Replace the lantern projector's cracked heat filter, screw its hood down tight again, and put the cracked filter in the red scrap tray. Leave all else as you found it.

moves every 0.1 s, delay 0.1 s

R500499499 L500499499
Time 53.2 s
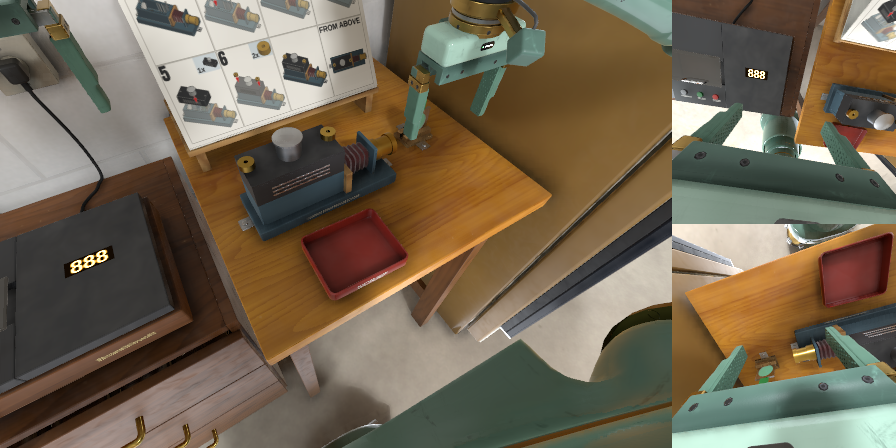C554 R537572350501600500411501455110e600536321 L421552321500600499589500545110e391514258

B501505500
B503518500
L498500499 B505533500
B506542500
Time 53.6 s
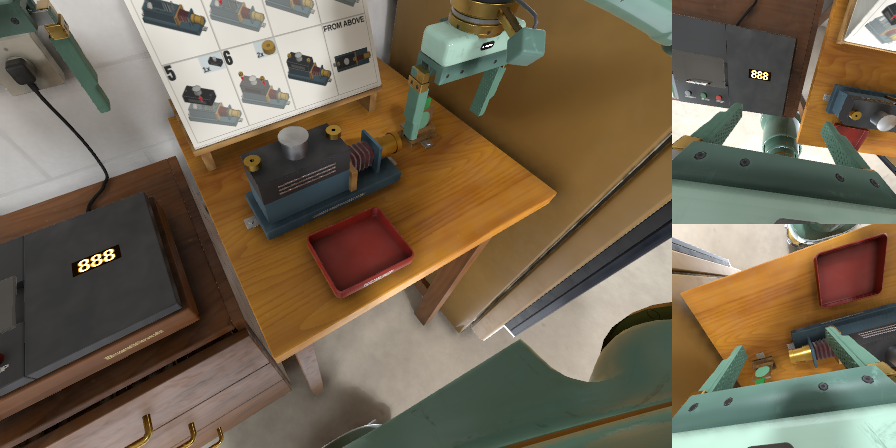C554 R537572349500600500411500455110e599536321 L421551321500600499589501545110e390514258

R498499499 B507543500
B505533500
B503517500
hold
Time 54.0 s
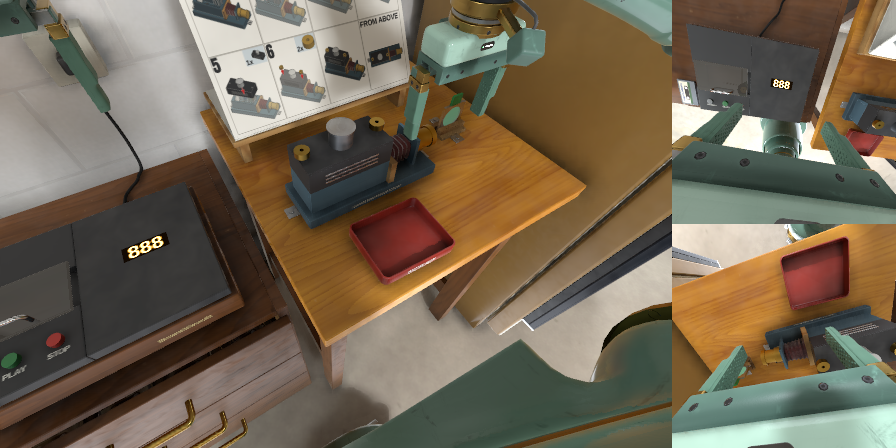C554 R537572350501600500410501455110e601536321 L421552321500600499589500545110e392514259

hold
hold
hold
R497499501500504500460
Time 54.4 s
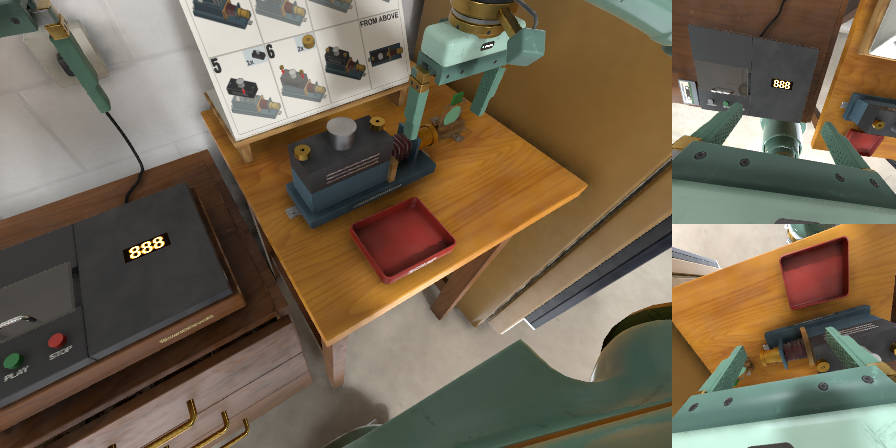C554 R537572350501600500410501455110e600536321 L421552321500600499589500545110e391514259

R495498504500510500460
R488496507500518500460
R482494509500526500469
R477492512500534500500
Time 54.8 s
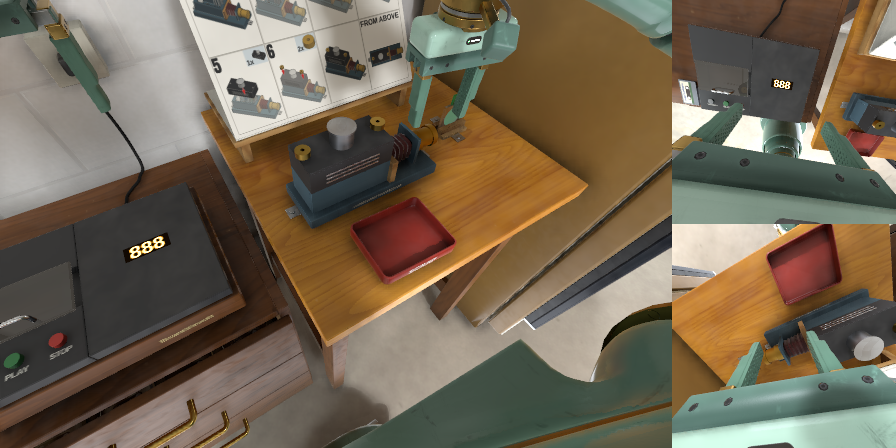C554 R532571353501600500402501480040e595534324 L421552321500600499589500545110e391514258

R475492515500539501500
R473492516500541501500
R474492515501540500500
R478493512501534500500
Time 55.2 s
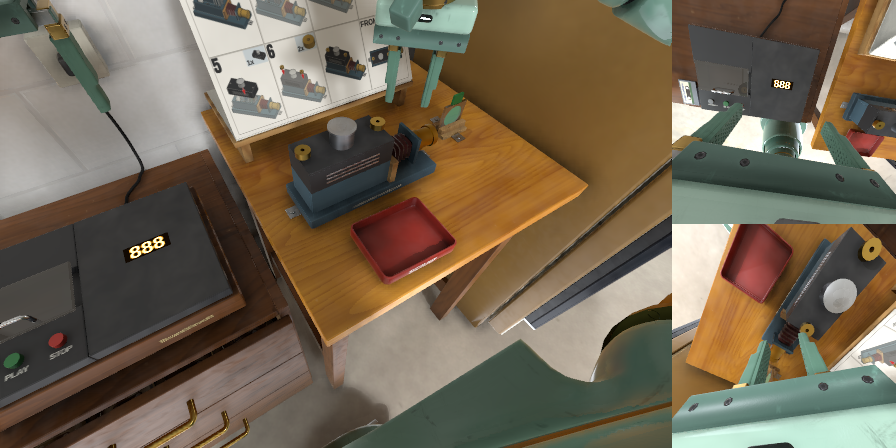C554 R521567359501600499407501538040e584528330 L421552321500600499589501545110e391514258

R482495510501527501500
R489498507501517501500
R494500503500509500500
R498500501500504500500
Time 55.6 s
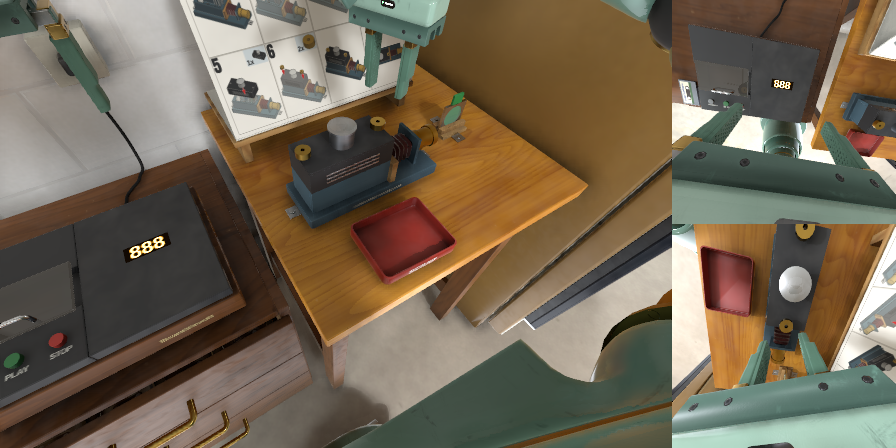C554 R516566363500600500422501562040e579526331 L421552321500600499589500545110e391514258

hold
hold
R500499499
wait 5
R501499499
hold
R501499499
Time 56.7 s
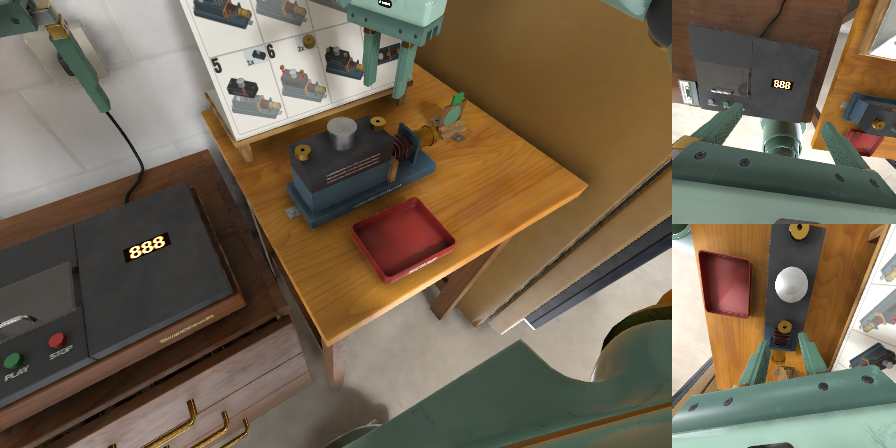C554 R516566363500600500423500563040e579525331 L421552321500600499589500545110e391514258

hold
hold
R500504499500501500500
R499511499500502500500
R498520499500504501500e502514501
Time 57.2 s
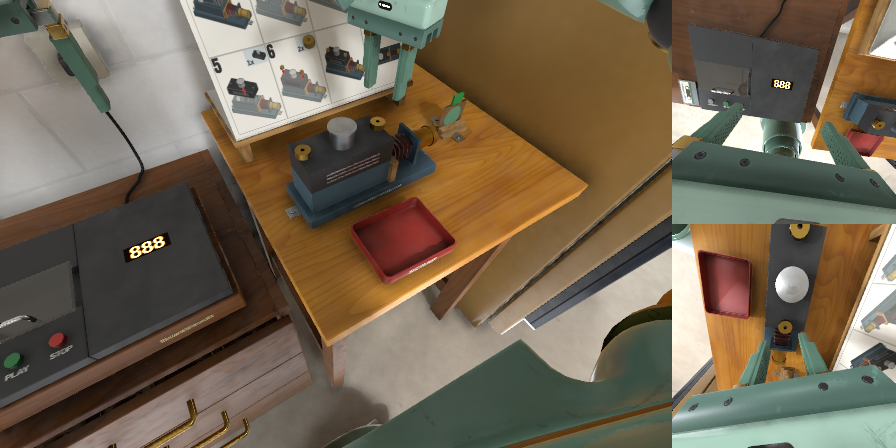C554 R516569363500600500423500564040e579526332 L421552321500600499589500545110e391514258

R498526499500505501500e502518501
R499527499500505500500
R499524499501504500500
R499515499
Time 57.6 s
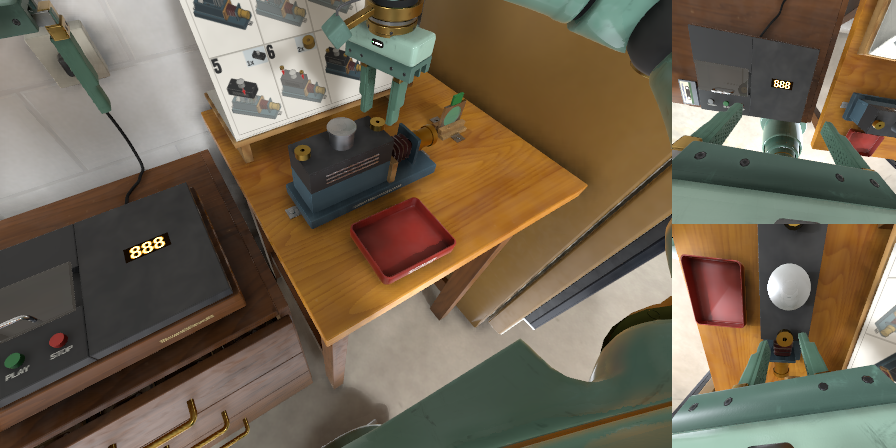C554 R515580363500600500428500569040e580533332 L421552321500600499589500545110e391514258

R500508499500501500500
hold
hold
hold
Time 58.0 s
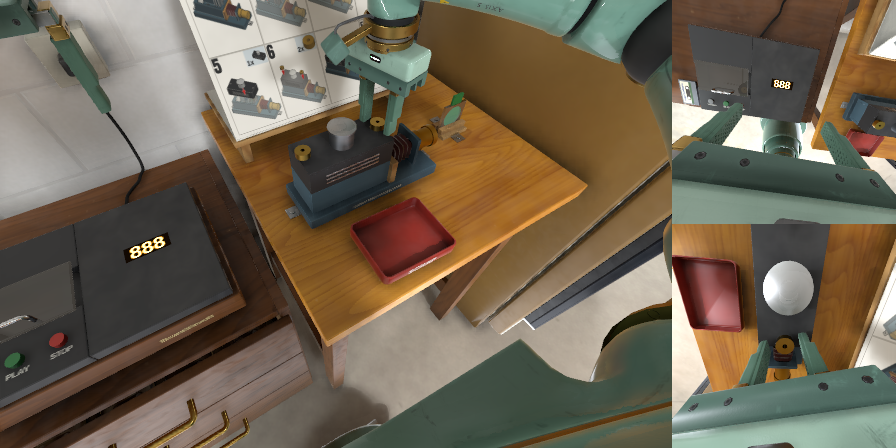C554 R515582363500600500429500570040e580534332 L421552321500600499589500545110e391514258

hold
hold
R500500500
R500501500500500500460
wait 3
R500500499500496500500
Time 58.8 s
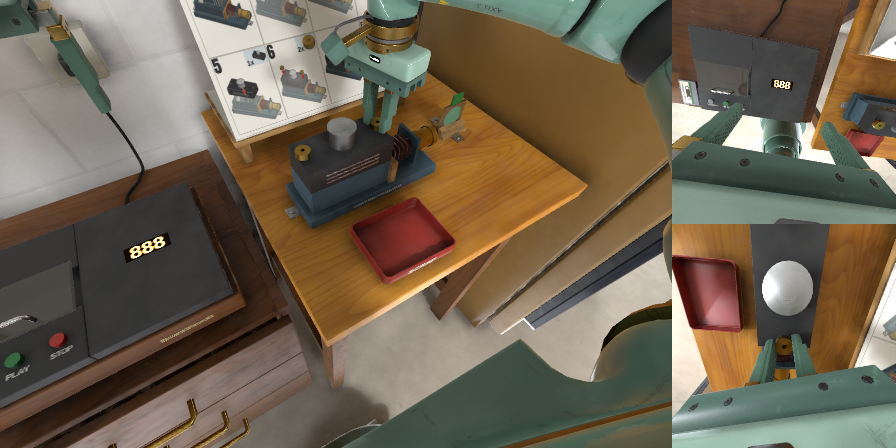C554 R515582363500600500429500570023e580535332 L421552321500600499589500545110e391514258

R500500499500477500500
R500499499500456500500
R500499500501445500500
R500499500501443500500
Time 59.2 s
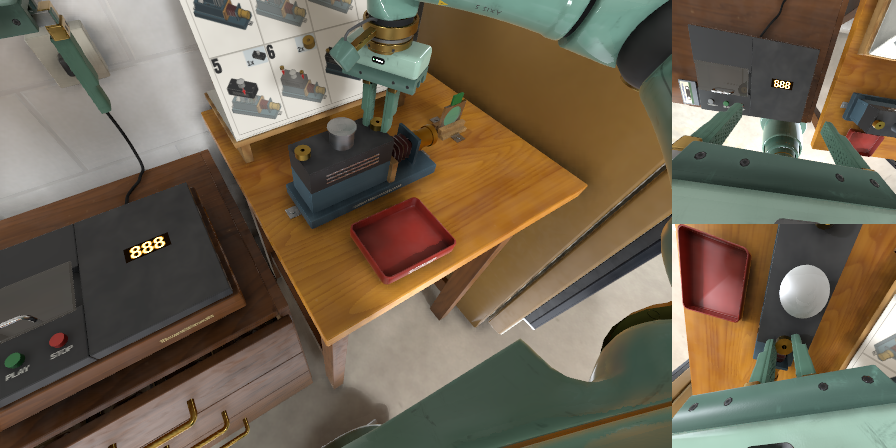C554 R515582363500600500406500533022e579537332 L421552321500600499589500545110e391514258

R499499500501444501500
R499499500500443501500e497515501
R499499500501444501500
R498499500501444501500
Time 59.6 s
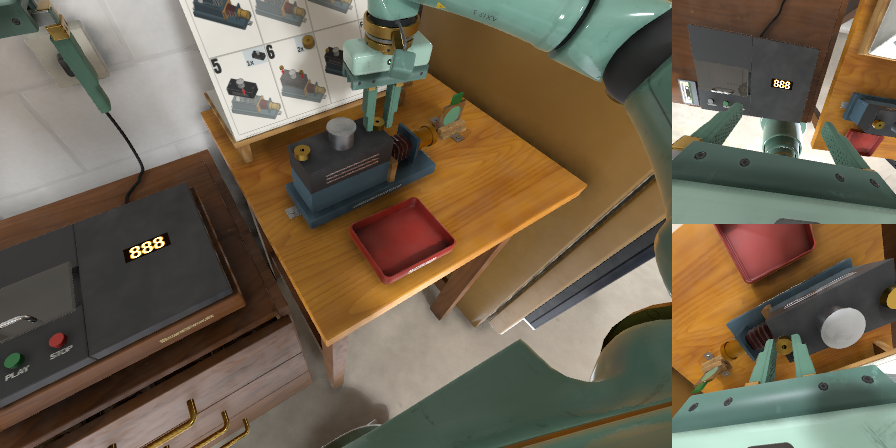C554 R515582362500600499412500452022e578542332 L421552321500600499589500545110e391514258

R498499499501444501500
R498499499501443501500e495515500
R497499499501444501500
R497499499501443501500
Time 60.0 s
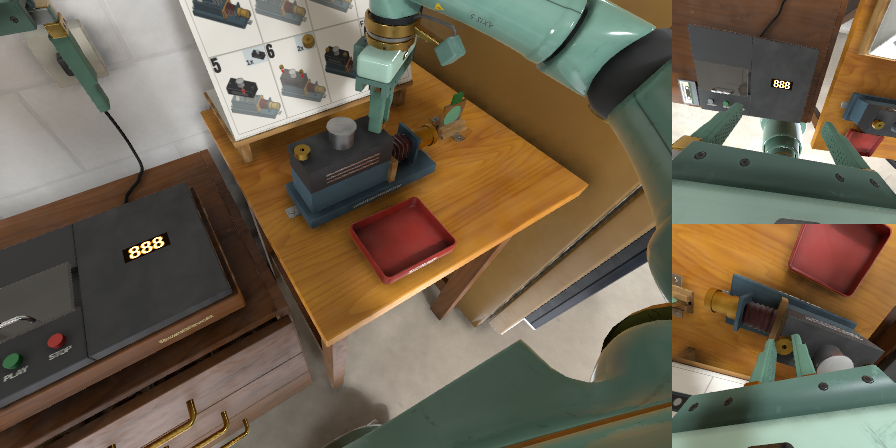C554 R515582363500600500477500403022e577548332 L421551321500600499589501545110e391514258

R497499498500444501500
R497499498500443500500e498504500
R497499497501443501500e500499500
R497499497500443501500e500498500
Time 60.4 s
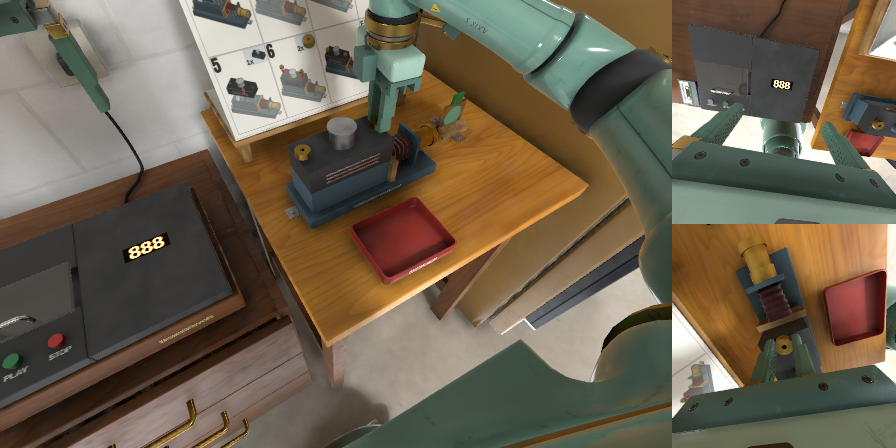C554 R515582363501600500557500418022e576550332 L421551321500600499589501545110e391514258

R498499497500443501500
R498499496500444501500e500501500
R498499496500444501500e501498500
R498499496500443501500e501498500
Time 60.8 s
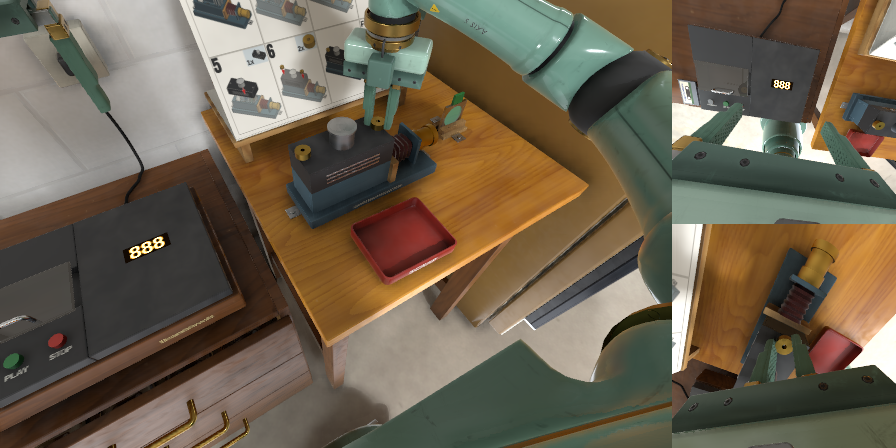C554 R515582363500600500599500487022e576550332 L421552321500600499589501545110e391514258

R499498496500444500500e500500500
R499498496500444500500e500499500
R499497496500443500500e500499500
R500497496500443500500e500499500
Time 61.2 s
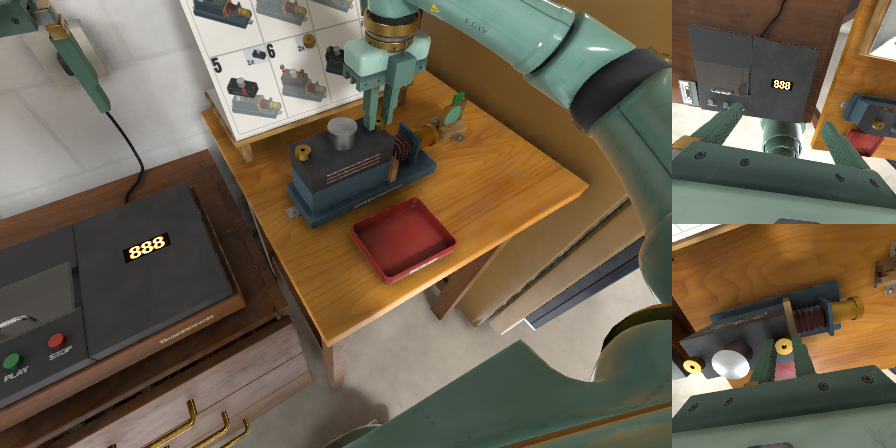C554 R515582363500600501576499565022e576550332 L421552321500600499589501545110e391514258

R500496497500443500500e500498500
R500496497500447500500e499501500
R501496497500467500500
R501496497500487500500
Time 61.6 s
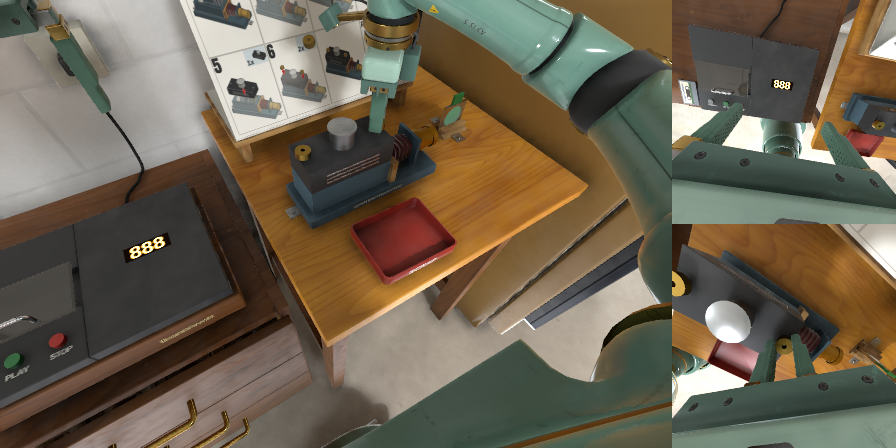C554 R515582363500600500509500600022e575551332 L421552321500600499589500545110e391514258

hold
hold
R501498498500500500500
hold
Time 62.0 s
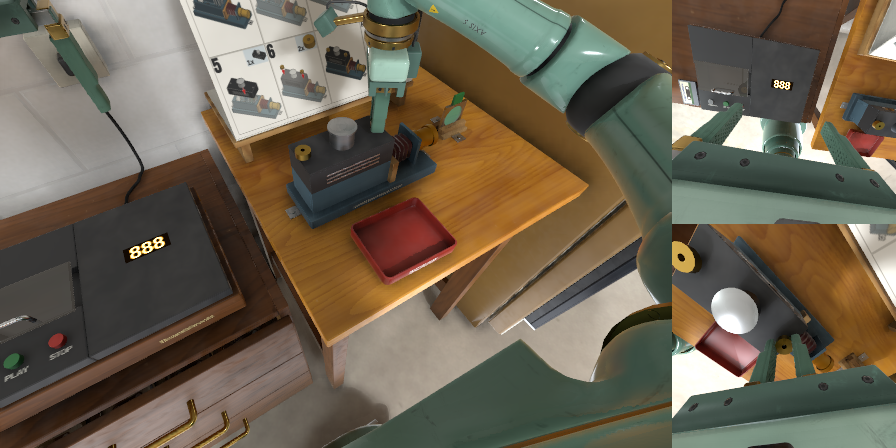C554 R515582363500600500503500600022e575551332 L421552321500600499589500545110e391514258

hold
hold
R501499499500500500500
hold
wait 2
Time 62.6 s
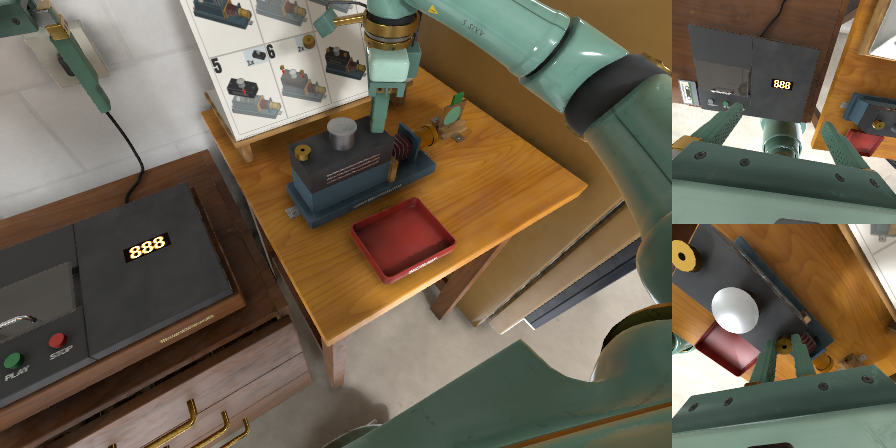C554 R514582363500600500502500600022e575552332 L421552321500600499589500545110e391514258

R500499499500500500500
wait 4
R501498499500525500515
R501497498500549500512
R501497498499558500500
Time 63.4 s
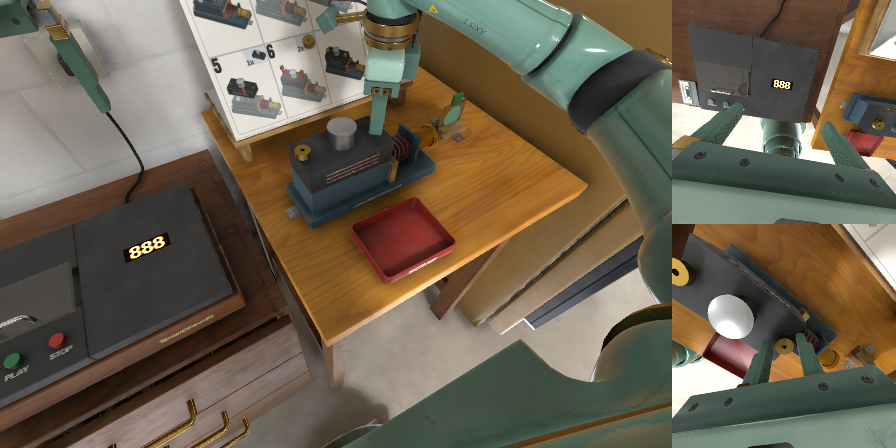C554 R515582363500600500536500593034e576548332 L421552321500600499589500545110e391514258

R500498499499556500500
R501499500500556500500
R500500500500557500500
R500499499500556500500
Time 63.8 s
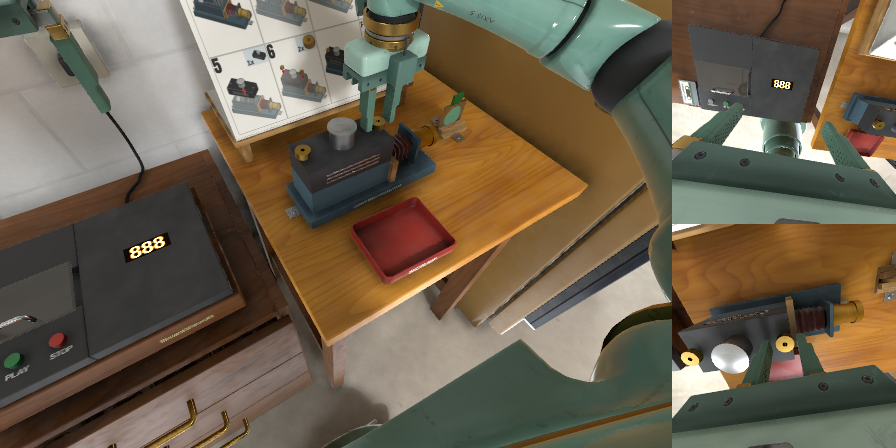C554 R515582363500600500594500535034e578542332 L421552321500600499589500545110e391514258

R500499500500556500500
R500499500499556500500
R501500499499556500500
R501500499500556500500
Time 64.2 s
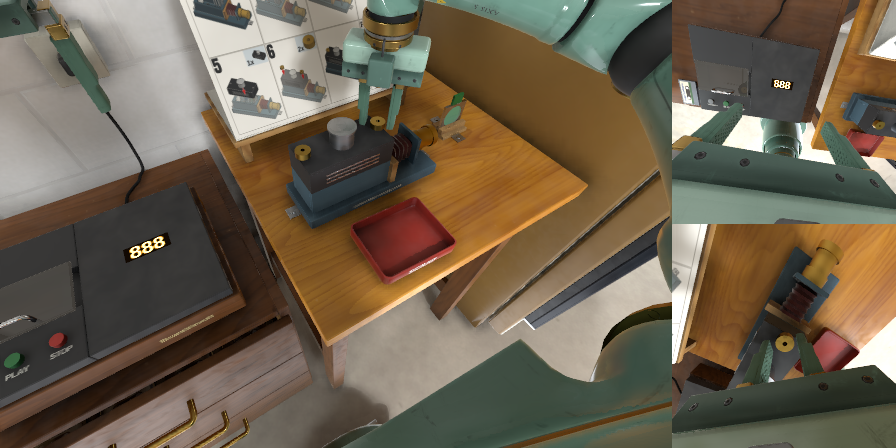C554 R515582363500600500589500454034e579537332 L421552321500600499589500545110e391514258

R500499500500556500500
R500499500500556500500
R500500499499556500500
R500500499499556500500
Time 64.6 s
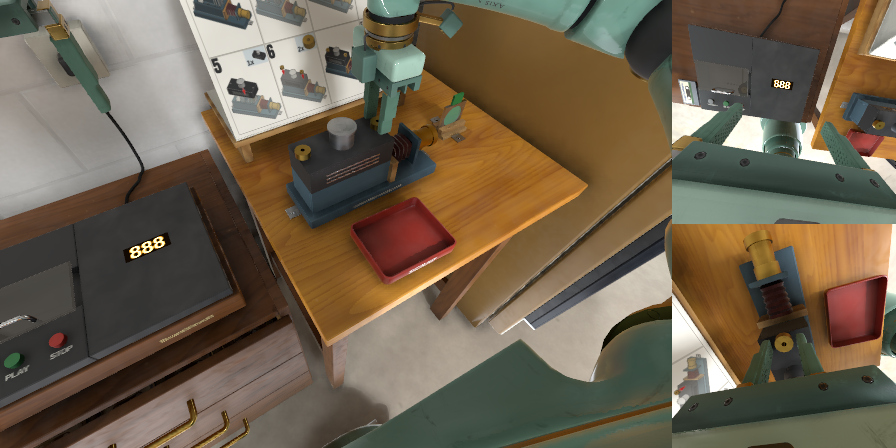C554 R515582363500600500525500403034e580532332 L421552321500600499589500545110e391514258

R500499500500556500500
R500499500500556500500
R500500499500556500500
R500500499500556500500
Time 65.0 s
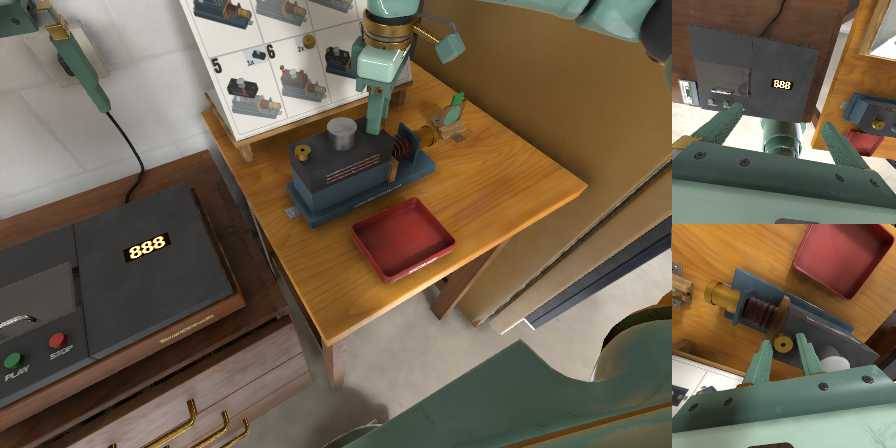C554 R515582363500600500445500417034e579527331 L421552321500600499589500545110e391514258

R500499500500556501500
R500499500499556501500
R500499499499557500500
R500500499500556500500
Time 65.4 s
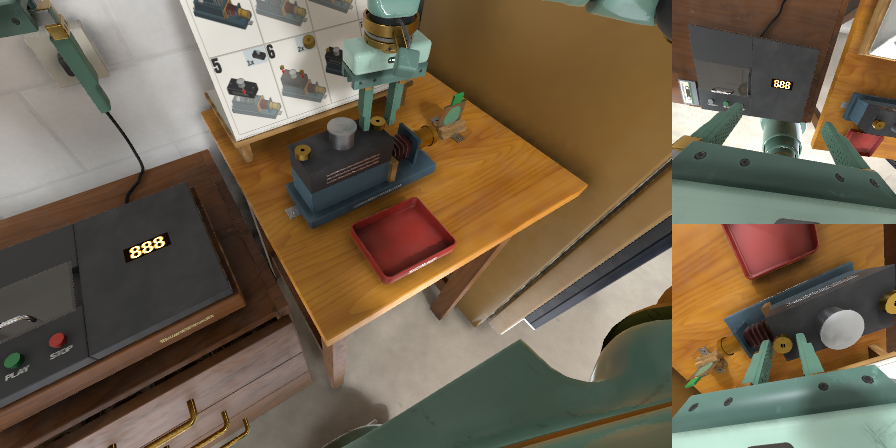C554 R514582363500600500401500485034e579523331 L421552321500600499589500545110e391514258

R501500500500556500500
R501500500500556500500
R500499499500551500466
R500499499500532501500
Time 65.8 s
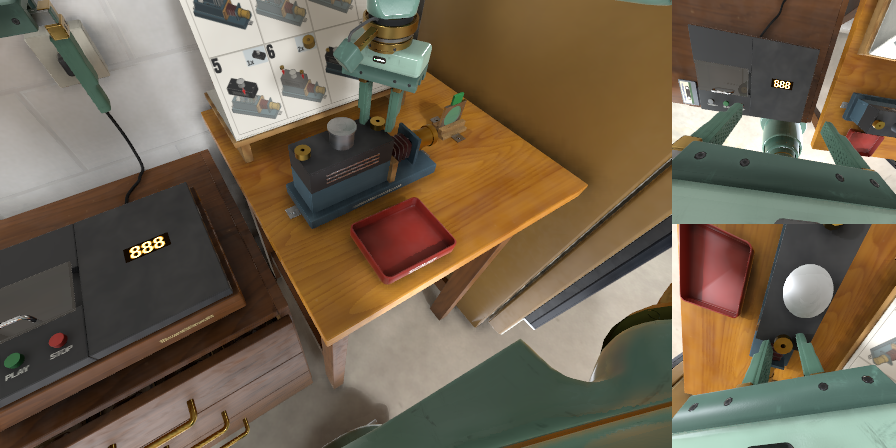C554 R515582363501600500421500562023e578518330 L421552321500600499589500545110e391514258

R499499500500507501500
R499499500500478500500
R499499500500455500500
R499499500500445500500
